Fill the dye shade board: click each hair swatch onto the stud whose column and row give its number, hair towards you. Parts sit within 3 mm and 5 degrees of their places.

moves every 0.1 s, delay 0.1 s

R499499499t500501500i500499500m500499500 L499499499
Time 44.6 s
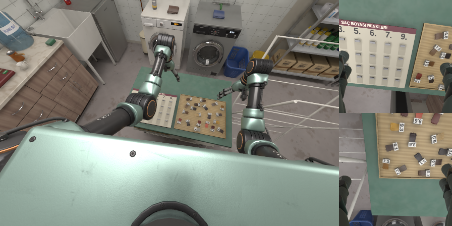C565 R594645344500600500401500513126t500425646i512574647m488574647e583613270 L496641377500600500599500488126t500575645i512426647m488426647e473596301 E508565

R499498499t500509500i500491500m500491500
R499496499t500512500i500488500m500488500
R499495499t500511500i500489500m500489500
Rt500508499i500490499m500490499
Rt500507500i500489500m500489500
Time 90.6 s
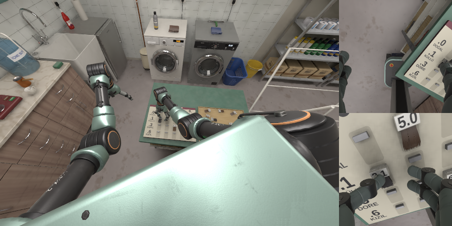C560 R487693352502598478593490465031t500477644i512525647m488525647e524612300 L422642352500600500591500542126t500575645i512426647m488426647e442597276 E476560

Rt500494502
Rt500492503
Rt500490504
Rt500489504
R505505496t500487505
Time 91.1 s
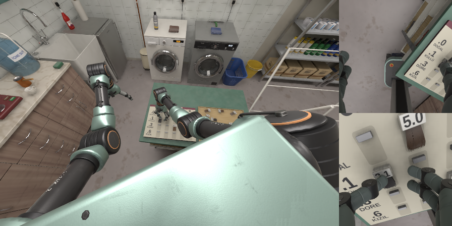C560 R486694353501598478593491465028t500480643i512526647m488525647e524611301 L422642352500600500591500542126t500575645i512426647m488426647e442597277 E476560

R505498497t500486505
R506493496t500486505
R507489496499499499500t500488503
R516487493499497499500
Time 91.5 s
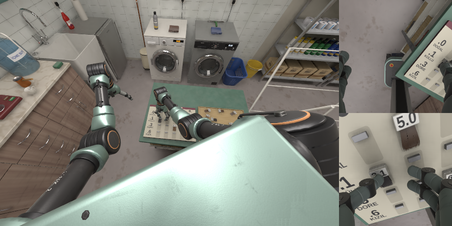C560 R487692352502597477593490465037t500471647i512526647m488525647e525613298 L422642352500600500591500542126t500575645i512426647m488426647e442597276 E476560

R531488489498496500500t500505498
R547491483497494500500t500508498
R558493481497493500500t500508498
R563495480496492500500
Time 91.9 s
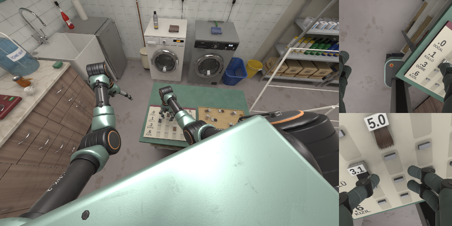C560 R502688347504597475595489472037t500471646i512525647m488525647e538621289 L422642352500600500591500542126t500575645i512426647m488426647e443597275 E476560

R563496481496492500500
R563497481496492501500
R563499480496492501500
R563500479496491500500
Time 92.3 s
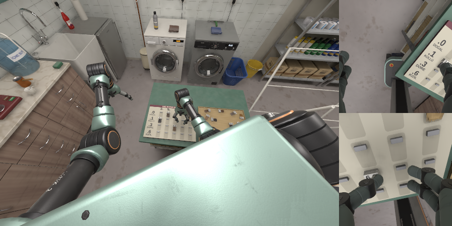C560 R529686339506595471598489483035t500473646i512525647m488525647e559624282 L422642352500600500591500542126t500575645i512426647m488426647e442597275 E476560

R563500480496492500500 L500499498
R564501480496492501500
R564503480496492501500
R560504481496492501500
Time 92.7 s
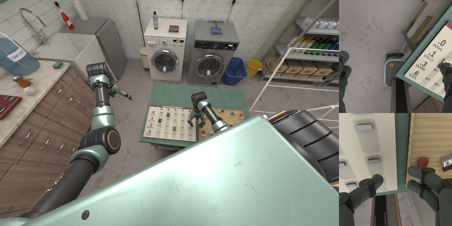C560 R555687331509594467599489496034t500473646i512526647m488525647e583620277 L422642352500600500591500542126t500575645i512426647m488426647e442597275 E476560

R557505482496493501500
R545505485497495501500
R532505489498496501500
R517503494
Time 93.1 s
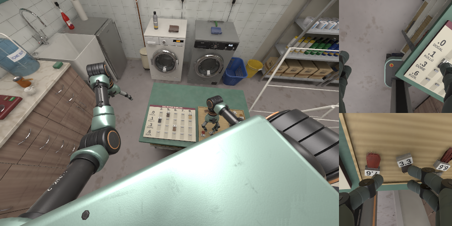C560 R576690325511592463599491505034t500473646i512526647m488525647e598612275 L422642352500600500591500542126t500575645i512426647m488426647e441597275 E476560

hold
R500499498
hold
hold
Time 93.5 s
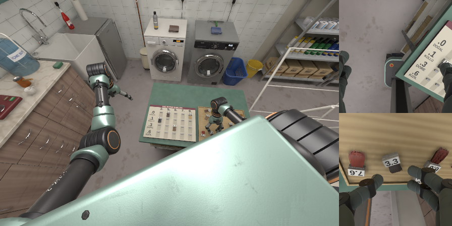C560 R579690324511592463599491507034t500473646i512526647m488525647e599611275 L422642352500600500591500542126t500575645i512426647m488426647e442597275 E476560

hold
R500506498
R499512498
R498515498
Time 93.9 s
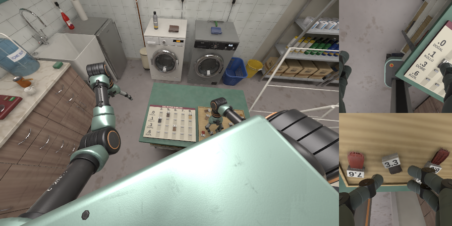C560 R579693324511592462599491506034t500473646i512526647m488525647e598612275 L422642352500600500591500542126t500575645i512426647m488426647e441597275 E476560

R499514498
R500512498500500499500
R500508499
hold
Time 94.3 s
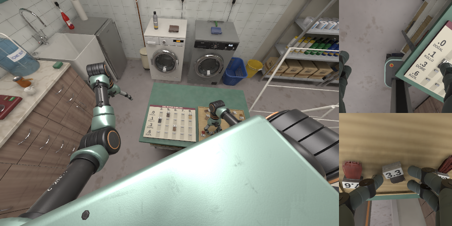C560 R579698324511592462599490507034t500473646i512526647m488525647e594615275 L422642352500600500591500542126t500575645i512426647m488426647e442597275 E476560

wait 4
R499499498
hold
R499499499
R499499499
hold
hold
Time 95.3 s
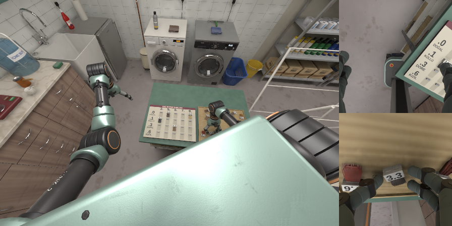C560 R579699324511592462599490506034t500473646i512526647m488525647e594615275 L422642352500600500591500542126t500575645i512426647m488426647e442597275 E476560

Rt500505500i500494499m500495500
hold
Rt500505500i500494500m500495500
Rt500503499i500498499m500498499
Rt500509497i500493498m500493498
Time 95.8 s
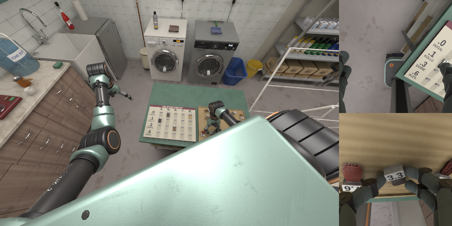C560 R579699324511592462599490507025t500478646i512521647m488520647e594615275 L422642352500600500591500542126t500575645i512426647m488426647e442597275 E476560

Rt500515494i500489496m500489496
R500493499t500515495i500487496m500489497
R500483499i500486496
R497477499t500510497m500497500
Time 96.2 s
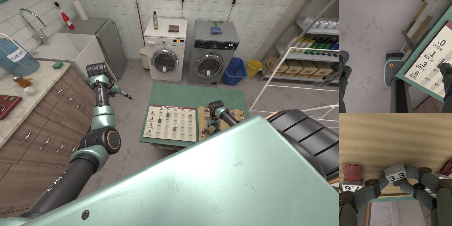C560 R579698324511592462599490506016t500483644i512521647m488511644e594615275 L422642352500600500591500542126t500575645i512426647m488426647e442597275 E476560

R493478499t500507498i500487497m500501501
R482482501500502500500t500504499i500489497m500503501
R466487504500504500500t500502499i500491497m500505501
R450491507499506500500t500501500i500492498m500505502
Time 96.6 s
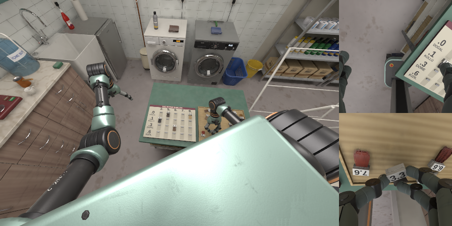C560 R574689324511592463599490505016t500483645i512522647m488510644e594615275 L422642352500600500591500542126t500575645i512426647m488426647e441597276 E476560

R438493509499507500500t500501500i500494498m500505502
R432494509500508500500i500493498m500503501
R432495509500508500500i500494498
R433497509500507500500t500502499m500501500
